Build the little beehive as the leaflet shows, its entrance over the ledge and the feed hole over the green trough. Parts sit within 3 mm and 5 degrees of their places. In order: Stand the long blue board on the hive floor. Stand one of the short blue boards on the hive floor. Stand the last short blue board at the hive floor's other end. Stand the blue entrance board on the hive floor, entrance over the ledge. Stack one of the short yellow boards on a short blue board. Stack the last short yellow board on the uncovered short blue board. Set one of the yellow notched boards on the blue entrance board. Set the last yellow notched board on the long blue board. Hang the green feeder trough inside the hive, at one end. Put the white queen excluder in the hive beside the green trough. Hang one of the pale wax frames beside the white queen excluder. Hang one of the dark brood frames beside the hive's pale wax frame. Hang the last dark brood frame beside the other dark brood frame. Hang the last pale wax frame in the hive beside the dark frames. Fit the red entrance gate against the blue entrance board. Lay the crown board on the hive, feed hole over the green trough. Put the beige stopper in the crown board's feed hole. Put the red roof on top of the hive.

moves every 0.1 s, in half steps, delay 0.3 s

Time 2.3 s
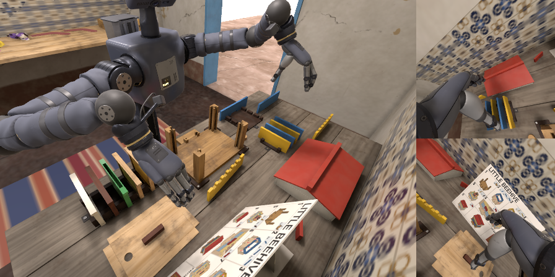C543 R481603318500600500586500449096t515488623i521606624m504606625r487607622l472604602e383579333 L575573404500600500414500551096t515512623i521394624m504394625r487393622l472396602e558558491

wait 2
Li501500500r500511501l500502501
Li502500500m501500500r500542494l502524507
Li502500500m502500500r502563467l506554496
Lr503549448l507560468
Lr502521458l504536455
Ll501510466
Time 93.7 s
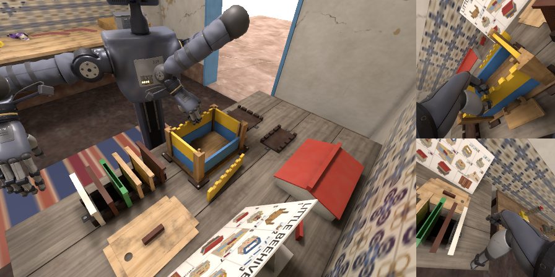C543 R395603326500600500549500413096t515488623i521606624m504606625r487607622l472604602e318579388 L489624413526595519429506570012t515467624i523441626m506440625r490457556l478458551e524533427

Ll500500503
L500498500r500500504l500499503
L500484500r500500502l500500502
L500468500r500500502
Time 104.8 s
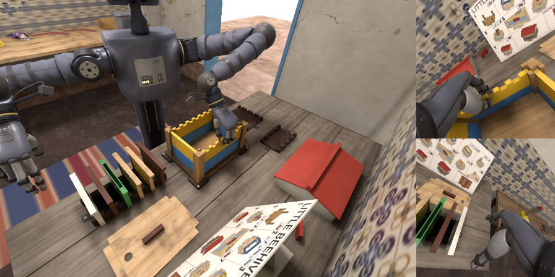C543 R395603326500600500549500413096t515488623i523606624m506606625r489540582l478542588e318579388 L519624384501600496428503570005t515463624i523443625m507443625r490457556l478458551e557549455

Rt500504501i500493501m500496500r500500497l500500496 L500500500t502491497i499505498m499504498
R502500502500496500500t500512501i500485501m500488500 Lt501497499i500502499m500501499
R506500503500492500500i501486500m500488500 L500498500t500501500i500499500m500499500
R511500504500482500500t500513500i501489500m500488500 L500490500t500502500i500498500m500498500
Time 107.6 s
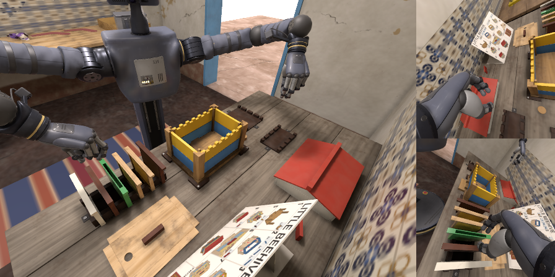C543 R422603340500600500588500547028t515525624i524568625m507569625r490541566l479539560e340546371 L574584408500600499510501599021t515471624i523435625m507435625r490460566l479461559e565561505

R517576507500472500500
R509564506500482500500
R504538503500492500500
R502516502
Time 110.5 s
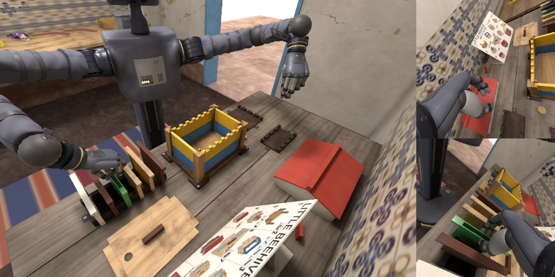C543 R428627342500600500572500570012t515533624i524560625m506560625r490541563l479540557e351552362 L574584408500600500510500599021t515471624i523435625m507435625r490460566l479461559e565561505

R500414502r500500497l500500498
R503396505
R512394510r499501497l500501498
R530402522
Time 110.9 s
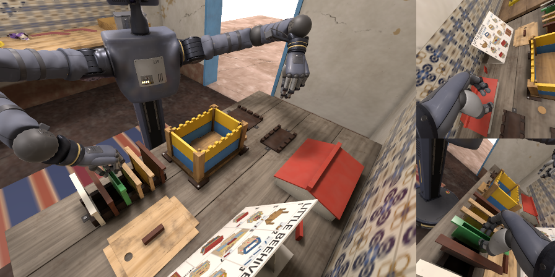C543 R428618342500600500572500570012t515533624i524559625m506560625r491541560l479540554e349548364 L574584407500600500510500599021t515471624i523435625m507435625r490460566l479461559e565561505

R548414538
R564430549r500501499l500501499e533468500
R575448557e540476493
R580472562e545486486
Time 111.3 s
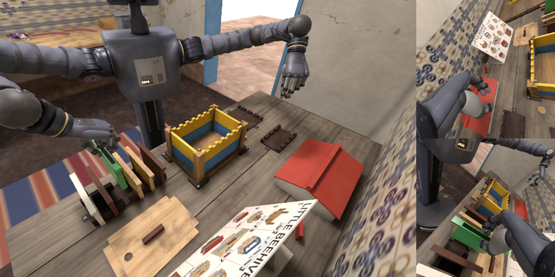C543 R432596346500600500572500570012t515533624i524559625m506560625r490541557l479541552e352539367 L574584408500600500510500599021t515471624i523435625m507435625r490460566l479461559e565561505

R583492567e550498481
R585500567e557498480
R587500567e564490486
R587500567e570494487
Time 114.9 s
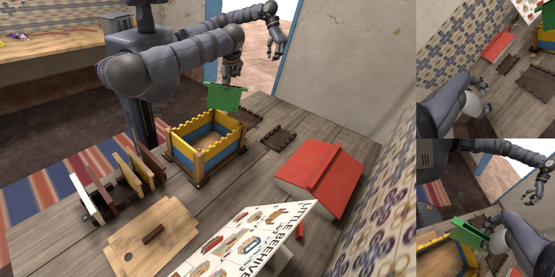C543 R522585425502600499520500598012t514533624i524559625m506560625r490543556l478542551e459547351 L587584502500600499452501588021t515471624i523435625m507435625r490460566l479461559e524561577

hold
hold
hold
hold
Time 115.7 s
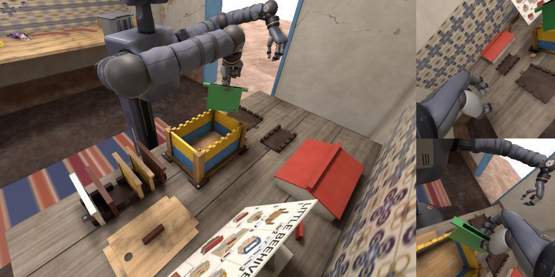C543 R521587424500600500520500598012t514533624i524559625m506560625r490543556l478542551e458547350 L587584501500600500453500588021t515471624i523435625m507435625r490460566l479461559e524561577

R497498477500536500500e455462497
R496498476500536500500e456468496
R496498476500538500500
R497498477500538500500
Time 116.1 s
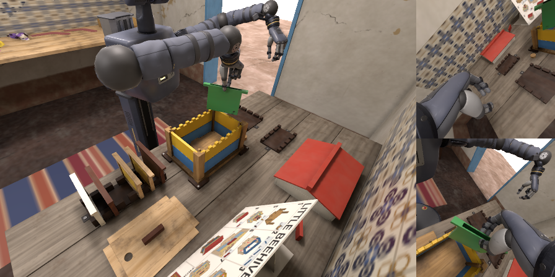C543 R521587421500600500537500593012t514533624i524559625m506560625r490543556l478542551e450540350 L587584501500600500453500588021t515471624i523435625m507435625r490460566l479461559e524561577

R499500479500534500500
R499500482500530500500
R497506489499520499500
R497514494499508499500
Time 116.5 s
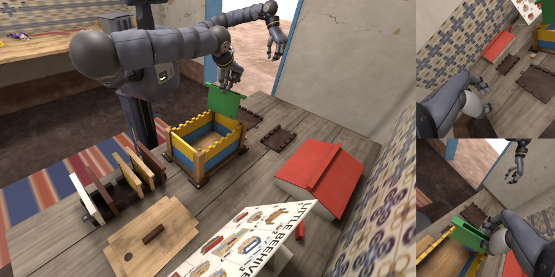C543 R520587416500600500562500579012t514533624i524559625m506560625r490543556l478542551e442535349 L586584501500600500453500588021t515471624i523435625m507435625r490460566l479461559e524561577

hold
R500504500500500500500
R500500500
hold
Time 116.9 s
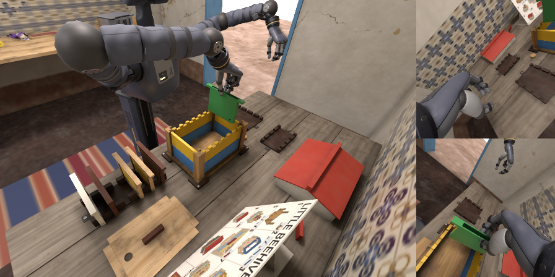C543 R520589414500600500571500570012t514533624i524559625m506560625r490543556l478542551e440533349 L586584501500600500453500588021t515471624i523435625m507435625r490460566l479461559e524561577

hold
R499500501499502499500
R497502503499506496500
R497502503500506494500
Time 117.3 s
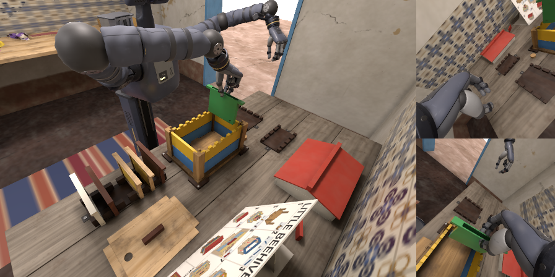C543 R520589414500600500571500570012t514533624i524559625m506560625r490543556l478542551e440533349 L586584501500600500453500588021t515471624i523435625m507435625r490460566l479461559e524561577

R497504503500506494500
R499522501
R500540500
R500562500
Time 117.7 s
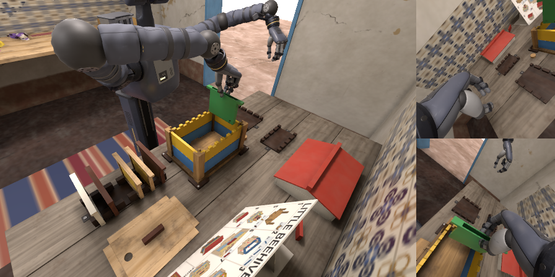C543 R519590414504600500574498567012t514533624i524559625m506560625r490543556l478542551e438532350 L586584501500600500453500588021t515471624i523435625m507435625r490460566l479461559e524561577

R500576500
R500580500
R500576500
R499562501
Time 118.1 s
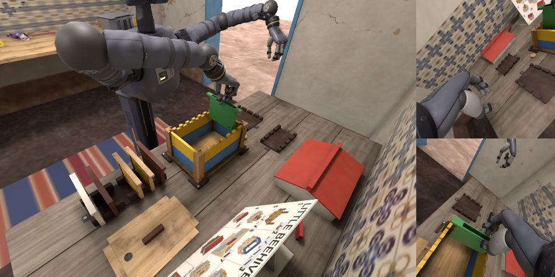C543 R520603414504600499574498567012t514533624i524559625m506560625r490543556l478542551e441534349 L587584501500600500453500588021t515471624i523435625m507435625r490460566l479461559e524561577

R497546500t503511497i499493498m500495498
R499530499
R500522500
R500514500
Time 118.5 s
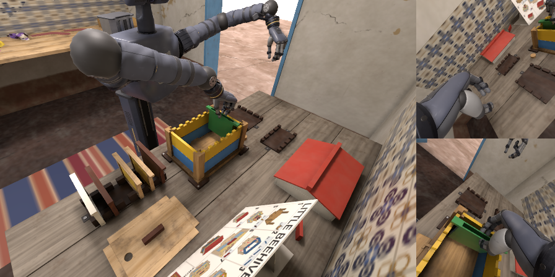C543 R519617414504600499574498567012t515533624i524559625m506560625r490543556l478542551e446536350 L587584501500600500453500588021t515471624i523435625m507435625r490460566l479461559e524561577

R500508500
R500504500
hold
hold
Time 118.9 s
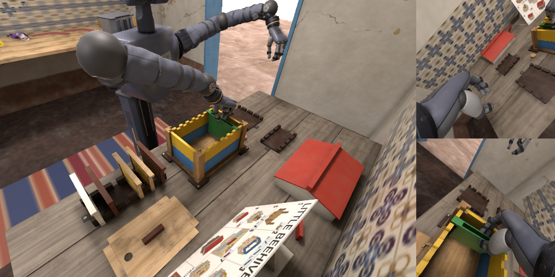C543 R520621414504600500574497567012t515533624i524559625m506560625r490543556l478542551e448537350 L587584501500600500453500588021t515471624i523435625m507435625r490460566l479461559e524561577

Rt501506499i499497499m500498499
Rt500499500i500499500m500499500
Rt500499500i500502500m500502500
Rt500498500i500503500m500503500
Rt500497500i500504500m500504500
hold
Rt500499500i500503500m500502500r500499502l500499501
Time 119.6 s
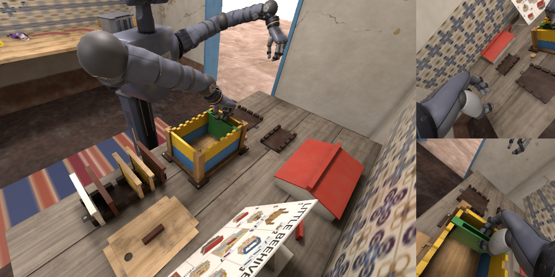C543 R520621414504600499574497567015t515531624i524561625m506561625r490543556l478542551e448537350 L586584501500600500453500588021t515471624i523435625m507435625r490460566l479461559e524561577

hold
Rl500499501
Rm500501500r500500502l500500502
R500492500
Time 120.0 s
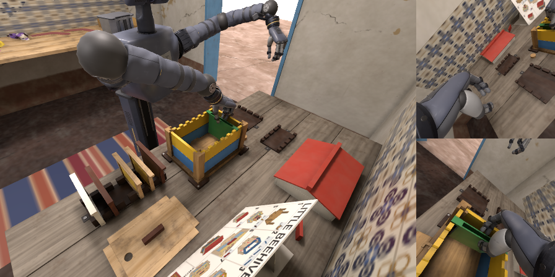C543 R520621414504600499574497567021t515529624i524565625m506564625r490542557l478541552e448537350 L586584501500600500453500588021t515471624i523435625m507435625r490460566l479461559e524561577

R500474500
R493464496t500497500i500503500m500503500r500499503l501500502
R482468487r500499505l500500502
R463478472t500497500r500499505l501498503
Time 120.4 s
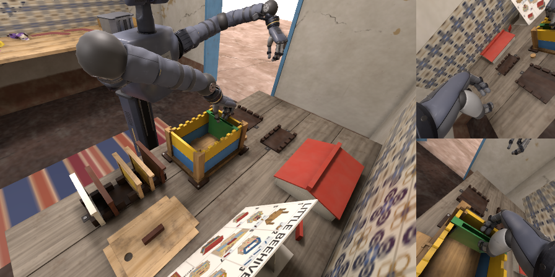C543 R520618414504600499574497567021t515529624i524565625m506565625r490542559l478541554e447536350 L587584501500600500453500588021t515471624i523435625m507435625r490460566l479461559e524561577

R445490453r500499503l501498503
R429498441r500500502l501499503
R421500435500498503500e385556459
R419500434r500500501e383572468
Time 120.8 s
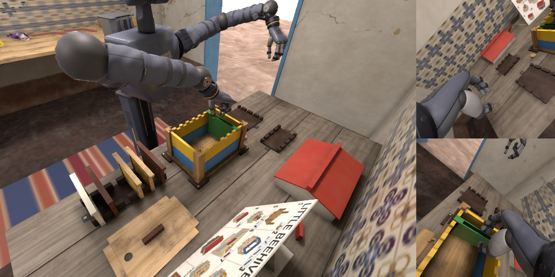C543 R512613408504600499574497567027t515526624i524568625m506568625r490540564l479539557e434539345 L587584502500600500453501588021t515471624i523435625m507435625r490460566l479461559e524561577

R419502434l500500501e378576481
R419500434e378582495
R419500434e383594507
R419500437500498503500
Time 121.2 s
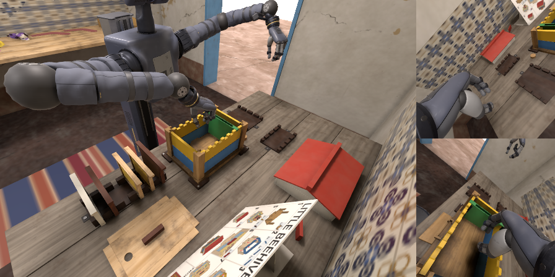C543 R494613393504600500574497567028t515525624i524568625m506568625r490540566l479539559e408553338 L586584501500600500453500588021t515471624i523435625m507435625r490460566l479461559e524561577

R419500437
R419500434499498504500e422614538
R421500432e439598544
R421502432e449586548
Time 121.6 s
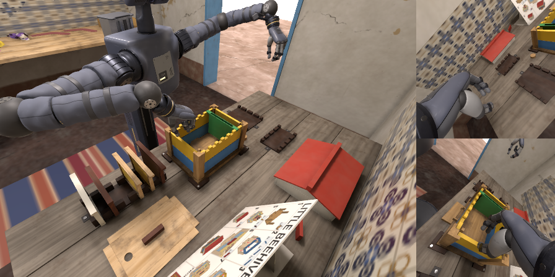C543 R477613379504600500573497568028t515525624i524568625m506568625r490540566l479539560e383578342 L586584501500600500453501588021t515471624i523435625m507435625r490460566l479461559e524561577

R418500432e461574548
R418498432e468556544
R419500431499498504500
R419500431
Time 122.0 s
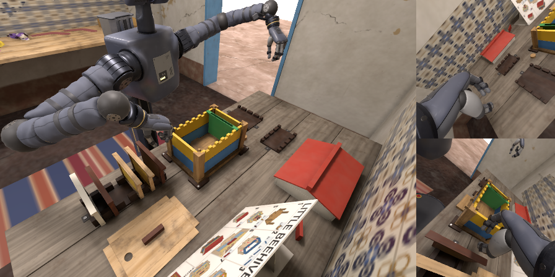C543 R459613365503600500573498569028t515525624i524568625m506568625r490540566l479539560e371599353 L586584501500600500453500588021t515471624i523435625m507435625r490460566l479461559e524561577

R421500432e477512528
R419498434500500503500e470490524
R418498432e468474518
R419498431499500504500e477480511
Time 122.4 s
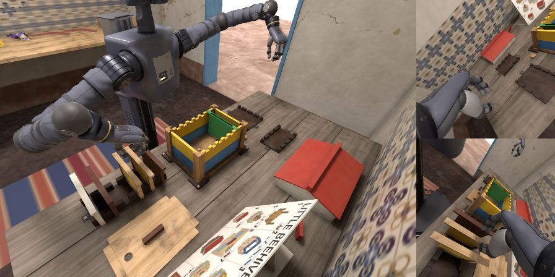C543 R441614350502600500572498569028t515525624i524568625m506568625r490540566l479539560e366607361 L587584501500600500453500588021t515471624i523435625m507435625r490460566l479461559e524561577

R419498431499498504500e490490504
R423502435e492488503
R432508441e484474504
R448518456e483472506
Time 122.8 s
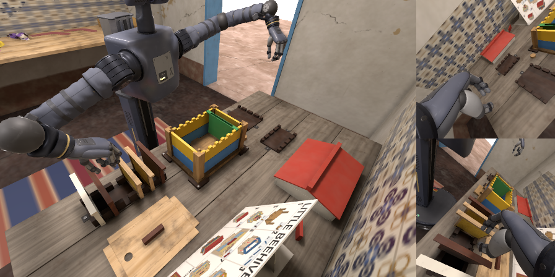C543 R423613336501600500572499570028t515525624i524568625m506568625r490540566l479539560e361604364 L586584501500600500453501588021t515471624i523435625m507435625r490460566l479461559e524561577

R472530475
R489530489
hold
R499502499
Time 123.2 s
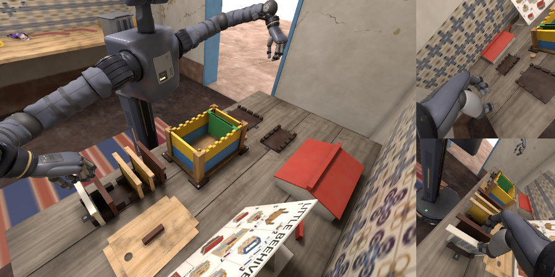C543 R412618327501600500571499570028t515525624i524568625m506568625r490540566l479539560e358600366 L586584501500600500453501588021t515471624i523435625m507435625r490460566l479461559e524561577

hold
R500500500
R501504499
R501508499
R500518500
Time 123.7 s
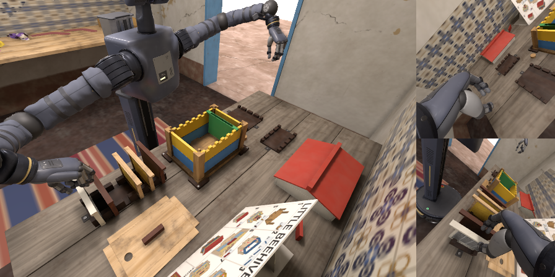C543 R411620326500600500571500570028t515525624i524568625m506568625r490540566l479539560e357601366 L586584501500600500453500588021t515471624i523435625m507435625r490460566l479461559e524561577

R500532500
R500532500
R501522499
R501512499
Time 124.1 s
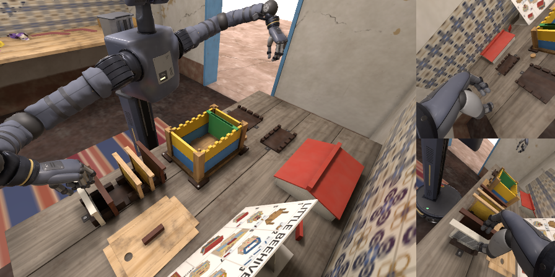C543 R411623326500600500571500570028t515525624i524568625m506568625r490540566l479539560e357602367 L586584501500600500453500588021t515471624i523435625m507435625r490460566l479461559e524561577

hold
R499502501
Rt500505500i500495500m500496500
hold
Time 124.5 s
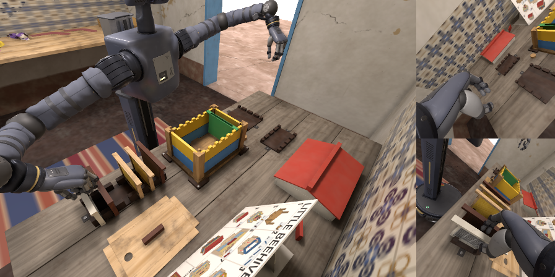C543 R412627326500600500571500570028t515525624i524568625m506568625r490540566l479539560e357603368 L586584501500600500453500588021t515471624i523435625m507435625r490460566l479461559e524561577

Rt500505500i500494500m500496500
Rt500504500i500494500m500495500
Rt500504500
Rt500501500i500498500m500499500
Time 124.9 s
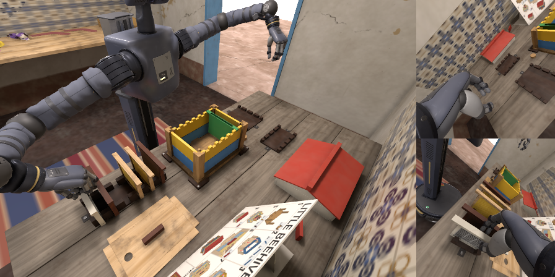C543 R411627326500600500571500570019t515530624i524564626m506564625r490540566l479539560e357603368 L586584501500600500453500588021t515471624i523435625m507435625r490460566l479461559e524561577

Rt501506498i499497499m500499499r500500499l500500499
Rt501511496i499495498m500497498r500500497l500500497
Rt501512496i499494498m499496498l501500497
Rt501512496i499493497m499495498r500500497
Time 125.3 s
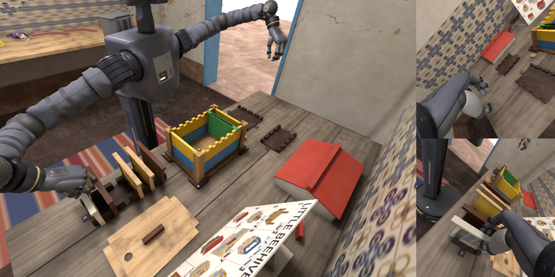C543 R411627326500600500571500570014t515532625i524560626m506561625r490540566l479539559e357603368 L586584501500600500453500588021t515471624i523435625m507435625r490460566l479461559e524561577

R500494500t501511497r500500497l501501498
R500486500l500500498
R500464500r500500497l500500498
R500434500l500500498e506474480
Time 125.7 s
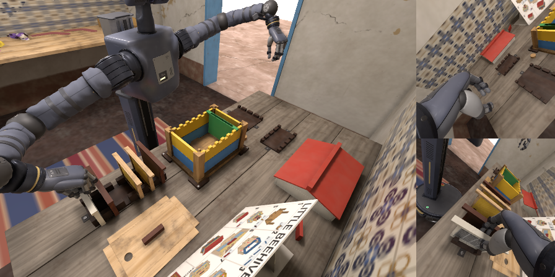C543 R411627326500600500571500570011t515534624i524560625m506561624r490540562l479539556e357603368 L586584501500600500453500588021t515471624i523435625m507435625r490460566l479461559e524561577

R501410501r500501497l500501498e503452475
R504400504e497434477
R516402513e500432477
R534410525r499501498l500501498e508452477
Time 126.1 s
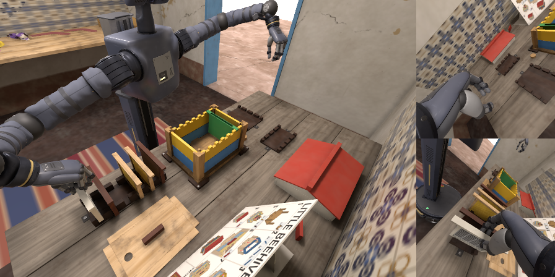C543 R411617326500600500571500570012t515533624i524559625m506561624r491540559l479540554e358597365 L586584501500600500453500588021t515471624i523435625m507435625r490460566l479461559e524561577

R550420538e521476473
R561434547e531494469
R568454554r500502499e535504467
R575476561e535512470
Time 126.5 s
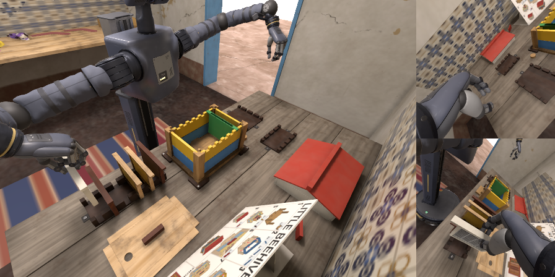C543 R417596330500600500571500570012t515533624i524559625m506561624r490541557l479541551e359587360 L586584501500600500453500588021t515471624i523435625m507435625r490460566l479461559e524561577

R579490565e537512472
R579498565
R581500563
R581502563
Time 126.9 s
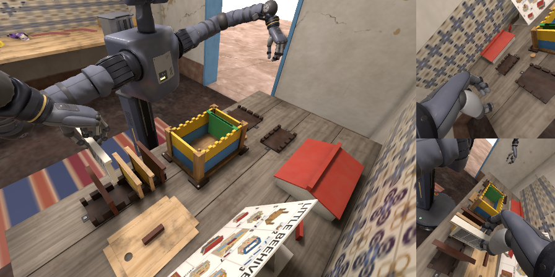C543 R432587342500600499571501570012t515533624i524559625m506561624r490543556l478541551e367588353 L586584501500600500453500588021t515471624i523435625m507435625r490460566l479461559e524561577

R582500565
R582500565501500499500
R581502563
R581502563
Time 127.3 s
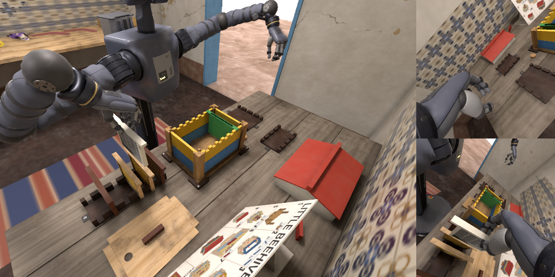C543 R450587357499600499571501570012t515533624i524559625m506561624r490543556l478541551e374583347 L586584501500600500453500588021t515471624i523435625m507435625r490460566l479461559e524561577

R582500565
R582500565
R584500563
R582500562
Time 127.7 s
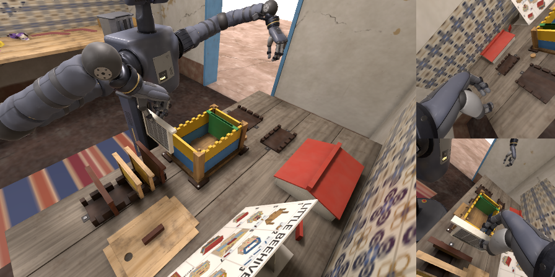C543 R468587371499600500571501570012t515533624i524559625m506561624r490543556l478541551e386572341 L586584501500600500453500588021t515471624i523435625m507435625r490460566l479461559e524561577

R582500562
R584502563e585426503
R584502563e588426511
R584500563
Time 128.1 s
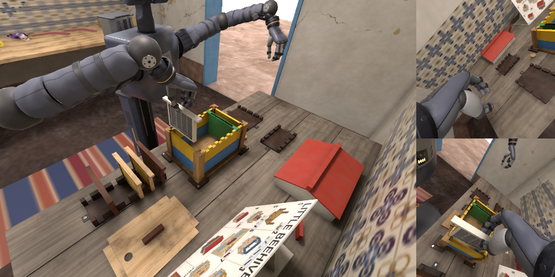C543 R486587386499600500571501570012t515533624i524559625m506561624r490543556l478541551e403558337 L586584501500600500453500588021t515471624i523435625m507435625r490460566l479461559e524561577

R579500559
R572500552
R555504541
R531512523
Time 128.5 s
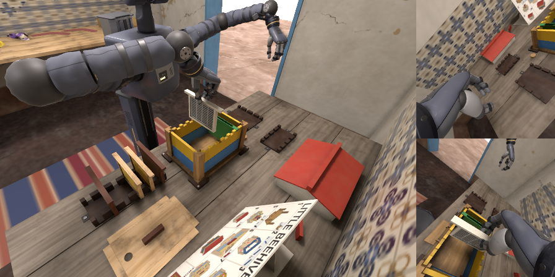C543 R504587400499600500571501570012t515533624i524559625m506561624r490543556l478541551e424543341 L587584501500600500453500588021t515471624i523435625m507435625r490460566l479461559e524561577

R513512507
hold
hold
hold
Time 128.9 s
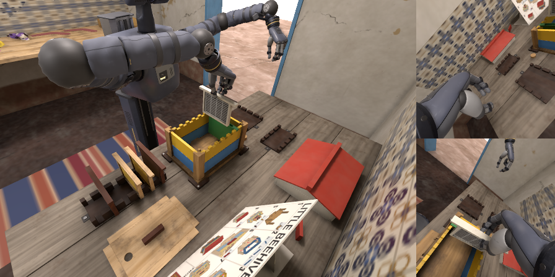C543 R514589408499600500571501570012t515533624i524559625m506561624r490543556l478541551e433539344 L587584502500600500453500588021t515471624i523435625m507435625r490460566l479461559e524561577

hold
R499504501499502499500
R499508501497504500500
R499510501497504500500
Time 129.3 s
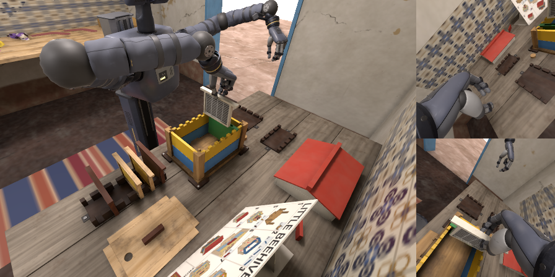C543 R514589408500600500571500570012t515533624i524559625m506561624r490543556l478541551e433539344 L586584501500600500453500588021t515471624i523435625m507435625r490460566l479461559e524561577

R500512500497504500500
R500526500
R500542500
R500560500
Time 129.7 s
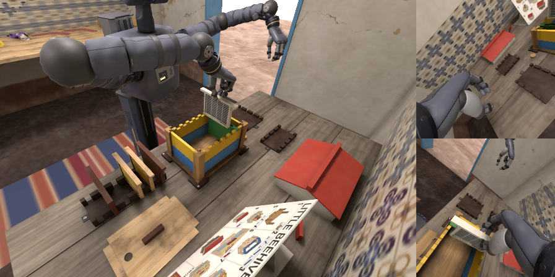C543 R514591408500600498573501568012t515533624i524559625m506561624r490543556l478541551e433538344 L586584501500600500453500588021t515471624i523435625m507435625r490460566l479461559e524561577

R500570500
R499574501
R499570501e516504501
R500558500
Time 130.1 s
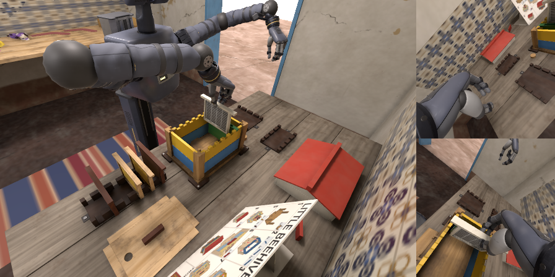C543 R514602408500600498574502568012t515533624i524559625m506561624r490543556l478541551e435541344 L586584501500600500453500588021t515471624i523435625m507435625r490460566l479461559e524561577

R500544500
R500530500
R500520500
R499514499
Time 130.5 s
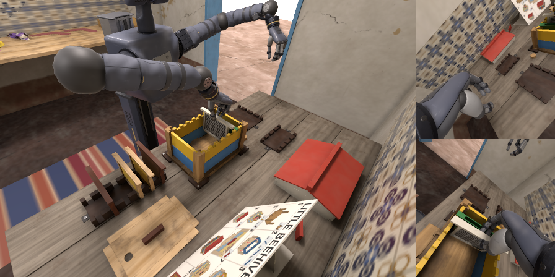C543 R514616408500600498574502568012t515533624i524559625m506561624r490543556l478541551e439543344 L587584501500600500453500588021t515471624i523435625m507435625r490460566l479461559e524561577

R499508499
hold
R500502500
hold
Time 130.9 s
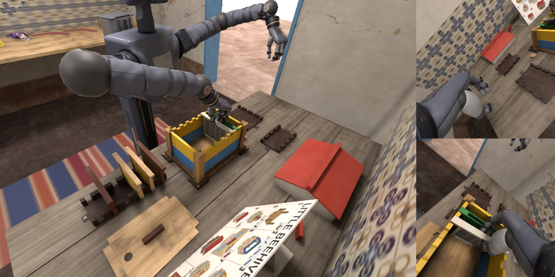C543 R514620408500600498574501568011t515533624i524559625m506560624r490543556l478541551e440544344 L586584501500600500453500588021t515471624i523435625m507435625r490460566l479461559e524561577

hold
Rt501509497i499495499m500497499
Rt500503499i500498500m500499500
R499502499t500499500i500501500m500501500
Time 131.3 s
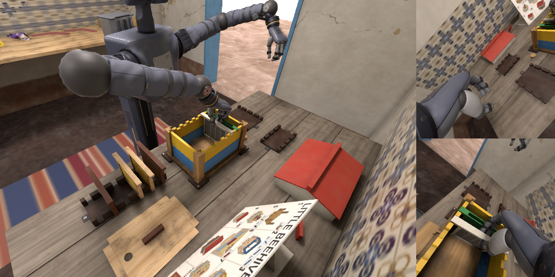C543 R514620408500600498574501568011t515533624i524559625m506560624r490543556l478541551e440544344 L586584501500600500453500588021t515471624i523435625m507435625r490460566l479461559e524561577

Rt500498500i500502500m500503500
Rt500498500i500503500m500504500
Rt500498500
hold
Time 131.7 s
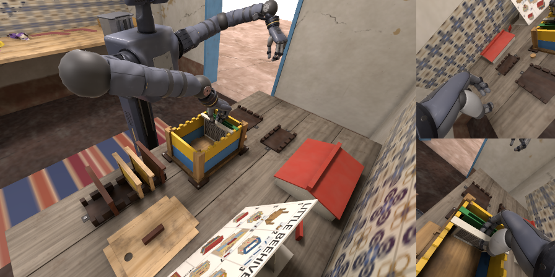C543 R514620408500600498574501568015t514531624i524561625m506561624r490543556l478541551e440544344 L586584501500600500453500588021t515471624i523435625m507435625r490460566l479461559e524561577

Rm500503501
Rm500503501
R500500500m500504501
hold
R499500499
Rm500504502
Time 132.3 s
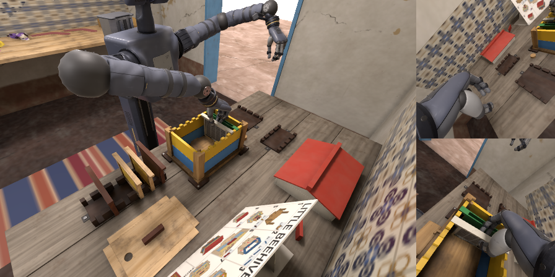C543 R513620408500600498574501568018t514529624i524563625m506562623r490543556l478541551e439544343 L586584501500600500453500588021t515471624i523435625m507435625r490460566l479461559e524561577

hold
R500498500i500500499
R500482500
R499464499t500497500i500504500m500505501r500499501l500500501
